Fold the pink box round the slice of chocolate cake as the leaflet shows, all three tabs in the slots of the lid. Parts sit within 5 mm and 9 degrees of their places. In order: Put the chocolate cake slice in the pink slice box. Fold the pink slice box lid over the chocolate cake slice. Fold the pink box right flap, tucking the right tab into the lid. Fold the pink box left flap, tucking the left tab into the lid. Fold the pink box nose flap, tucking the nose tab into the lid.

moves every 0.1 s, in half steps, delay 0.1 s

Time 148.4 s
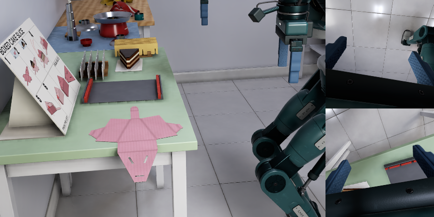C523 R538581638500600500495500400110e560537709 L574582494501600500505500600110e648528498

hold
B501501500
B504505500
B508510501
B513515502
B517519502
B520523502
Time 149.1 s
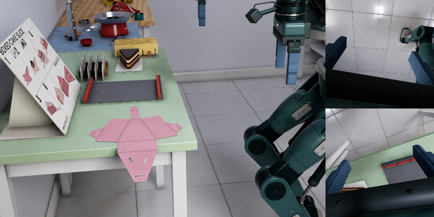C523 R535581634500600500495500400110e556537705 L571582491501600500504500600110e645528495

B523527503
B526530503
B529533503
B530535503
B531536504
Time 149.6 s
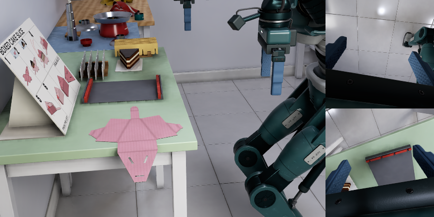C523 R521581619500600500496500400110e541537690 L559582476501600500503500600110e633528481

B532537504
B532537504
B531537503
B530535503
B529533503
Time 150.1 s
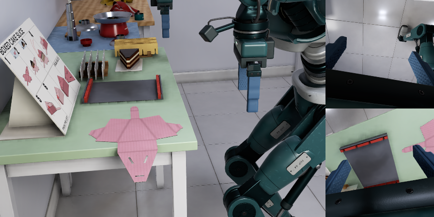C523 R502581598500600500498500400110e522537669 L542582455501600500502500600110e617528461

B527531503
B524528503
B521525503
B518521502
B514516501
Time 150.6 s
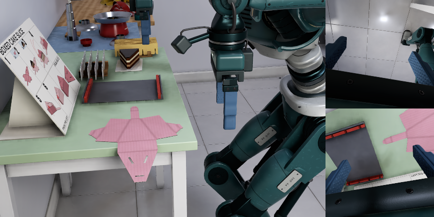C523 R488581580500600500499500400110e507537652 L530582438501600500501500600110e604528445

B510512501
B506507501
hold
hold
hold
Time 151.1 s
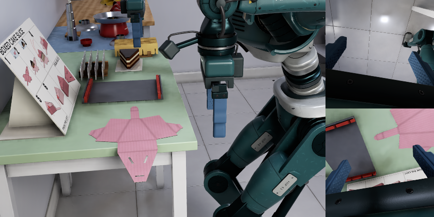C523 R483581574500600501499501400110e502537646 L525582432501600500501500600110e599528440

hold
hold
hold
R494510542500544500478
R487518583500586500500
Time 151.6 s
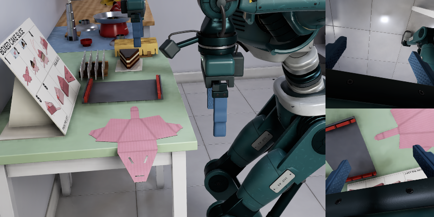C523 R483581575500600500495500400110e502537647 L525582433501600500501500600110e600528440

R486522601500602500500
R486522599500604500500
R484522597500604500500e545504572
R484520599500602500500
R484520601500602500500
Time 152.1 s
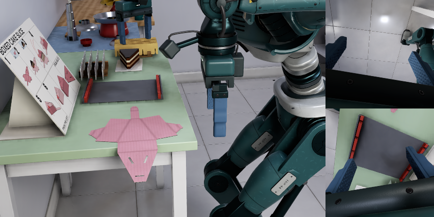C523 R479587602500600500415500447088e511539667 L525582433501600500501500600110e600528440

R484522599500604500500
R486522599500604500500
R486522599500602500500
R486522599500602500500e547510540
R484522599500602498500e542508533
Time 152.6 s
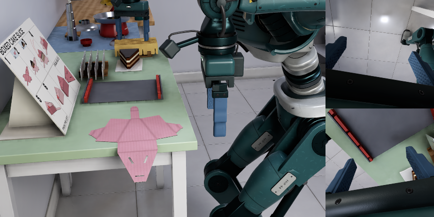C523 R475593629500600499408500540088e525543682 L525582433501600500501500600110e600528440

R484522599500602500500e539510528
R486524597502602500500e540510526
R486524597502604500500
R486524597502604500500
R486526597500602500500
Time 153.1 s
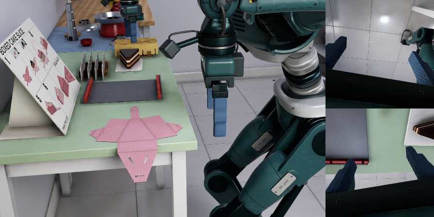C523 R470599655500600500482500598088e536546690 L525582433501600500501500600110e600528440

R487528595500602500500
R485530595502602500500
R487532595502602500500
R487532595500602500500e504502501
R487532595500602500500
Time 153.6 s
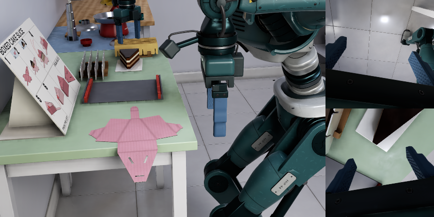C523 R466608681500600500571500571088e540550693 L525582433501600500501500600110e600528440

R485532595502602500500
R486532587502596500500
R491518553502560502500
R496506518
hold
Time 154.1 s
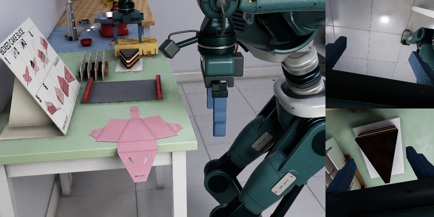C523 R463615702500600500600500503088e537552691 L525582433501600500501500600110e600528440

hold
hold
R500498498500500500500
R500512492
R498534477
R500550471
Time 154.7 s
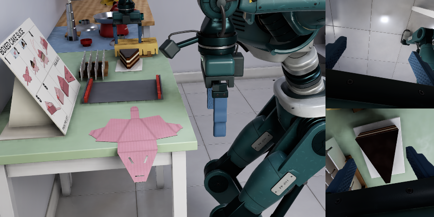C523 R463615701499600500600501503088e537552691 L525582433501600500501500600110e600528440

R498548477
R499542485
R500536492
R500532498
R500530500
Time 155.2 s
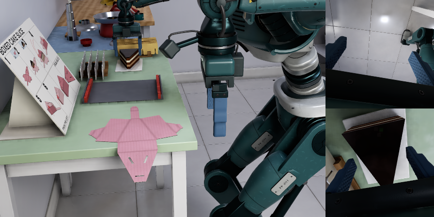C523 R463627696500600500600500503088e536556691 L525582433501600500501500600110e600528440

R500522500
R500512500
R500502500
hold
R500498500500500500497
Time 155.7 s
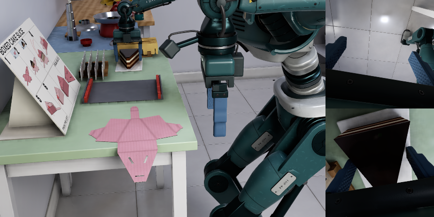C523 R463632696500600500600500503088e535557690 L525582433501600500501500600110e600528440

R500500500
hold
R500500500500500500497
hold
R500500500500500500497
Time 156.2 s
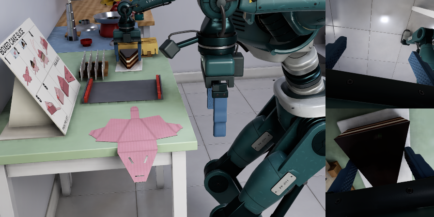C523 R463632696500600500600500503082e535557690 L525582433501600500501500600110e600528440

hold
R500500500500500500497
hold
R500500500500500500497
hold
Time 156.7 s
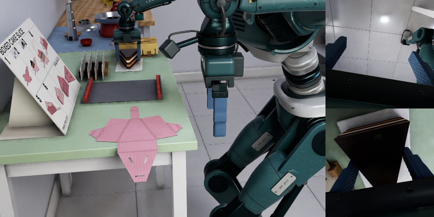C523 R463632696500600500600500503073e535557690 L525582433501600500501500600110e600528440

R500500500500500500497
hold
R500500500500500500497
hold
R500500500500500500497
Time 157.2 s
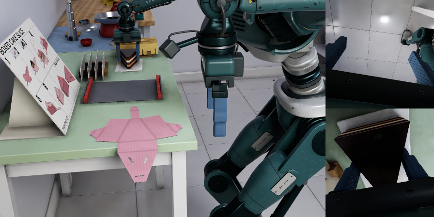C523 R463632696500600500600500503067e535557690 L525582433501600500501500600110e600528440

hold
R500500500500500500497
hold
R500500500500500500497
hold
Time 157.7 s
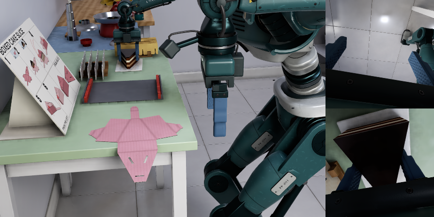C523 R463632696500600500600500503059e535557690 L525582433501600500501500600110e600528440

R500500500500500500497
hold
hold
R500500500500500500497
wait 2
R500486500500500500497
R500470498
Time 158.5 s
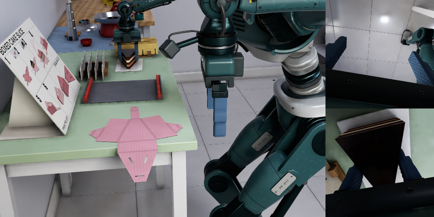C523 R463632696500600500600500503055e535557690 L525582433501600500501500600110e600528440

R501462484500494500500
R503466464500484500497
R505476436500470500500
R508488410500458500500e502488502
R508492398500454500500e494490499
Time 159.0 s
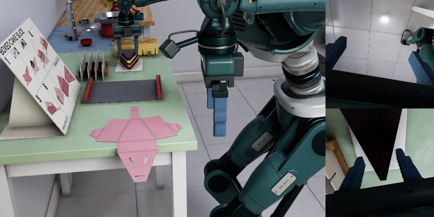C523 R464624685500600500598500519053e537555692 L525582433501600500501500600110e600528440

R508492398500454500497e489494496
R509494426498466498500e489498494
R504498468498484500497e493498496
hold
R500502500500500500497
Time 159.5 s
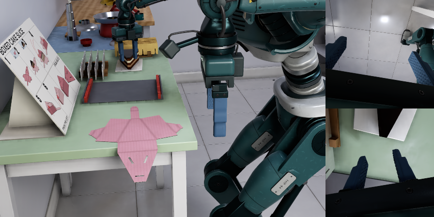C523 R466623667500600500588500547045e536553691 L525582433501600500501500600110e600528440

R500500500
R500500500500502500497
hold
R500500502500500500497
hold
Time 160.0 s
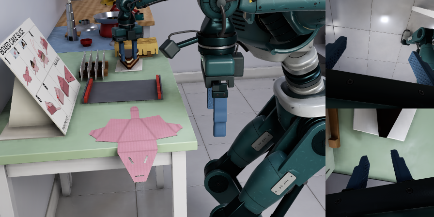C523 R466623667500600500589500546036e536553691 L525582433501600500501500600110e600528440

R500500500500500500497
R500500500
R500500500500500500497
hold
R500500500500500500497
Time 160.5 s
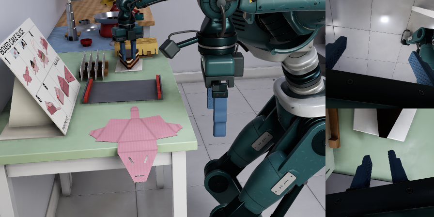C523 R466623667500600500589500546030e536553691 L525582433501600500501500600110e600528440

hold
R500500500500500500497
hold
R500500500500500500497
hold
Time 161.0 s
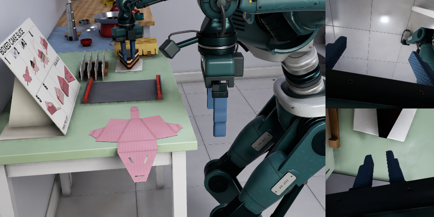C523 R466623667500600500589500546021e536553691 L525582433501600500501500600110e600528440

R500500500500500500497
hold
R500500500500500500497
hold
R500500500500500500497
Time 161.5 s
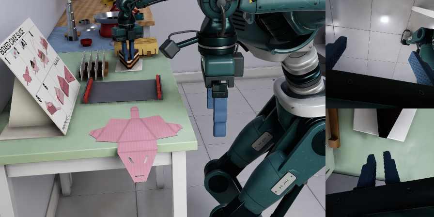C523 R466623667500600500589500546015e536553691 L525582433501600500501500600110e600528440

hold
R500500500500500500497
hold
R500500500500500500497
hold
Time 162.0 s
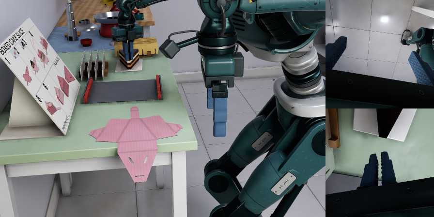C523 R466623667500600500589500546003e536553691 L525582433501600500501500600110e600528440

R500500502500500500540
R498492518500508500540
R499484536500516500540
R497482546500520500540
R497484546500520500540
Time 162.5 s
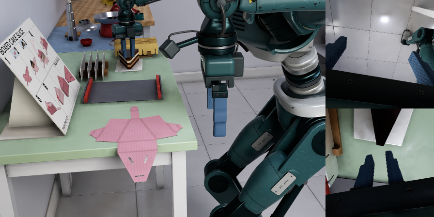C523 R466620672500600500592500539026e537552691 L525582433501600500501500600110e600528440

R496488548500520500540
R498494553500522500540
R497500555500524500539
R497502555500524500500
R497500555500522500500
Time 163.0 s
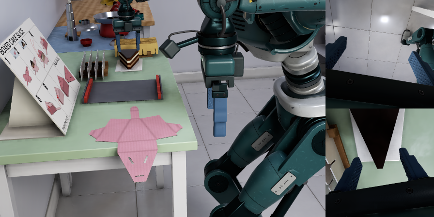C523 R464619686500600500598500520071e539552692 L525582433501600500501500600110e600528440

R498500551500522500500
R498500532500514500500
R498500512
hold
hold
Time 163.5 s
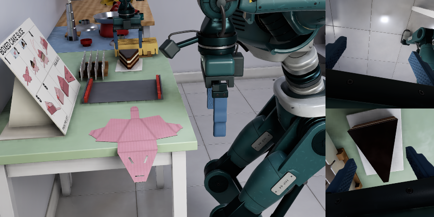C523 R464619695500600499600500507088e538553692 L525582433501600500501500600110e600528440

R498526498
R497550495
R496550497
R498536500500502500500
R500530500
